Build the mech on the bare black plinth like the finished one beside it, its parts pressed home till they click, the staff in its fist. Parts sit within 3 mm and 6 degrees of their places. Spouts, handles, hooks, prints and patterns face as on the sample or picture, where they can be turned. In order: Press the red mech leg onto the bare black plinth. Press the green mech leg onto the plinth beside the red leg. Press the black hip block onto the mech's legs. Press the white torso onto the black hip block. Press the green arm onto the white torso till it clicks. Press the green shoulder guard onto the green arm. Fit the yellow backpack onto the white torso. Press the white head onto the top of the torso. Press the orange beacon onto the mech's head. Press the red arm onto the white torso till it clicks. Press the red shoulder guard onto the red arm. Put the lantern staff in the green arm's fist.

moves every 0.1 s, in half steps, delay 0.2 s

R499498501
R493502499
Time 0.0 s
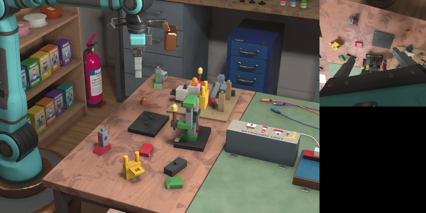C528 R483671630500600500498500600110

R487510494500498500460
R471526482500486500460
R456546469500470500460
R438566456500448500478
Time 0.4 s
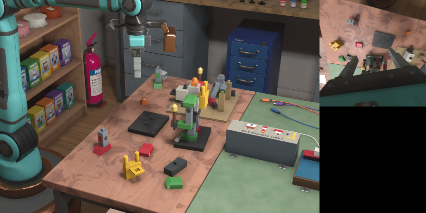C528 R481673629500600500495500600069

R423586445499430499500
R414598437499416499500
R410602436500412500500
R418596441500420500500
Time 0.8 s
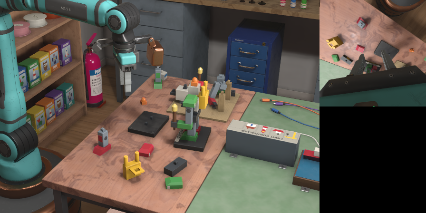C528 R468688619500600500457500590047

R430586452500434500500
R450566466497454500500
R468546479499474501500
R484526491
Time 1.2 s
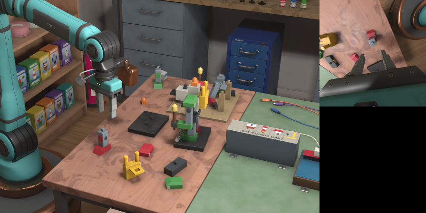C528 R455705610501600500422500563047

R493512496
R497504500
hold
hold
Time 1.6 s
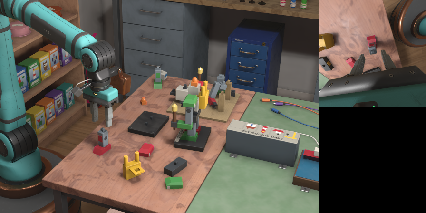C528 R453709608500600500419500559047

hold
hold
hold
R497496503
R496494504
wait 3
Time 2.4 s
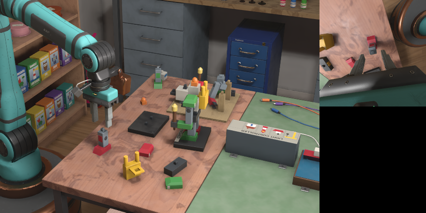C528 R453708608500600500419500559047

R499508501
R499520501
R499538501
R499550501499500499500
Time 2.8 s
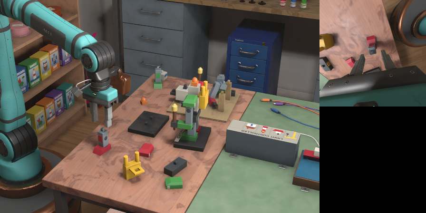C528 R453710609500600500419500559047

R497548503
R497536503
R497518503
hold
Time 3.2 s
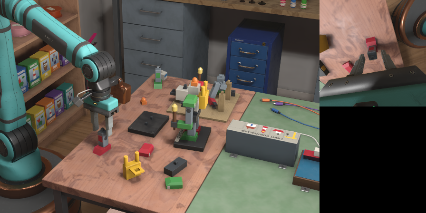C528 R453719609500600500419500559047

hold
R497496500500500500460
R497496500500500500460
R499498501500500500460
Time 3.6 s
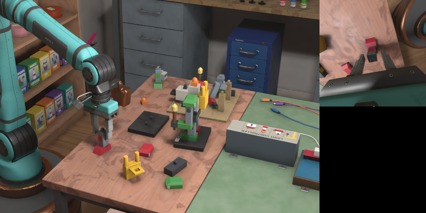C528 R453720609500600500419500559044

R499498501500500500476
hold
hold
hold
R499488504
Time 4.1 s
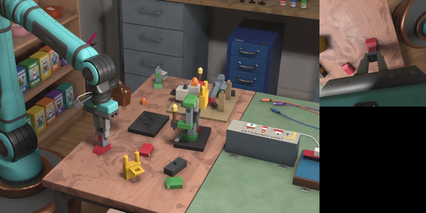C528 R453720608500600500419500559023

R502478507
R516470522500508500500
R531470538500520500500
R552472559500544500500
R564474575501568499500
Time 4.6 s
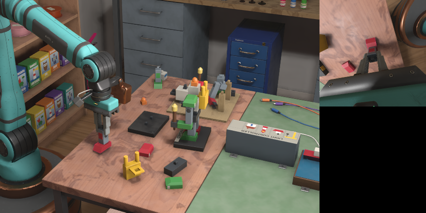C528 R455716611500600500421500562023

R575474585500584497500
R578476590501590499500
R579478591501590499500
R579482591501590499500
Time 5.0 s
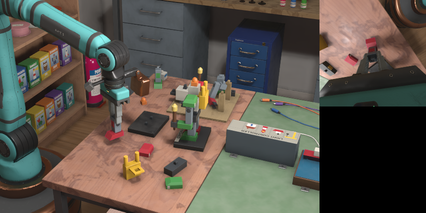C528 R467712624500600500454500589023

R578484590501590499500
R576486589501588499500
R567490581501572499500
R557498569500550500500
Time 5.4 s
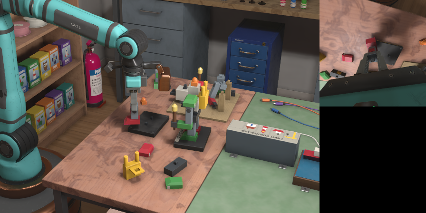C528 R484708642500600500517500598023

R537506546500528500500
R520512526
R506512508
R500510503
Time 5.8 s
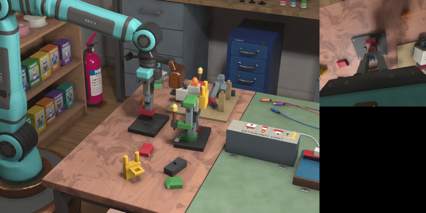C528 R492709651500600500540500592023

R499506501
R499504501
hold
hold
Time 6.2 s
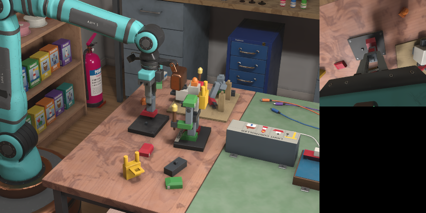C528 R492711652500600500540500592023

hold
R499500501
R500502503501500499500
R500508503
R499514501
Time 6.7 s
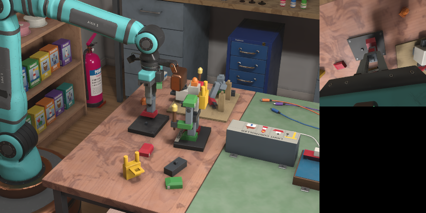C528 R493712652500600500540500592023

R497516500
R499516499
R500514500
R499514501
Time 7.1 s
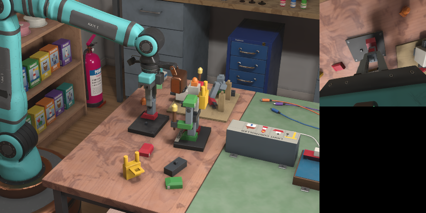C528 R493715652501600501540499592023

R499516501
R499518501
hold
hold
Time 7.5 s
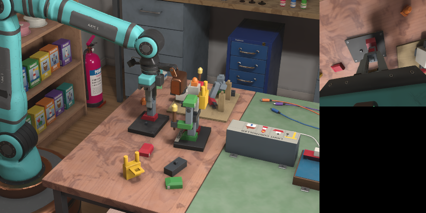C528 R493715652500600501540499592023

R499506501
R499498501
R497496503
R497496503500500500515
hold
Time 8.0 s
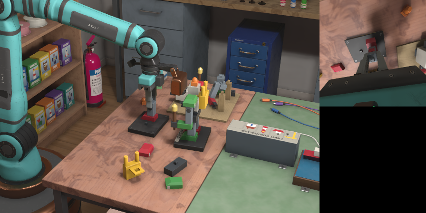C528 R493715652500600501540499592023

hold
R497496500
hold
hold
hold
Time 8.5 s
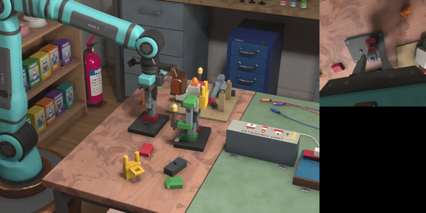C528 R493715652500600501540499592038

R499488501
R499476501
R497456503
R499444507
R500444527499498499500
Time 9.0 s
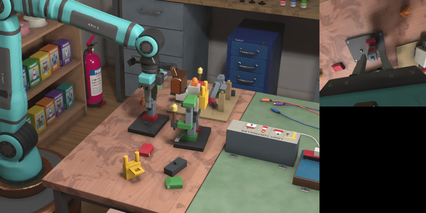C528 R493712652500600501540499592038

R503454551499496499511
R504468586500490500500
R506478612500484500500
R507488631500480500500
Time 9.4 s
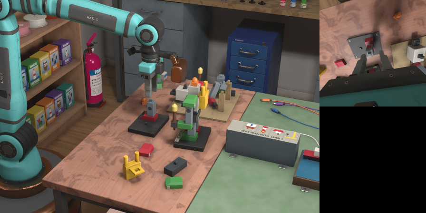C528 R493704658501600500539500592049

R509496638500478500500
R509504641501476501500
R509508641501476501500
R508512643501478499500
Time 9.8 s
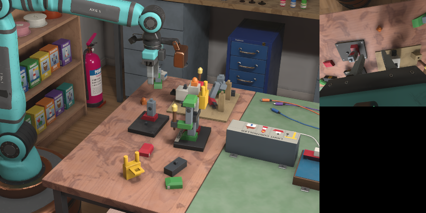C528 R495702682500600499526501596049

R508512643501478499500
R507514640501478499500
R508516633501478501500
R507516616501484501500
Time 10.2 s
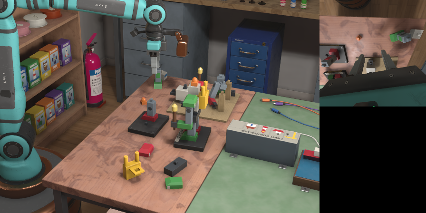C528 R497704708501600499512501599049

R506516593503490500500
R504516562503494500500
R501514538
R500510518
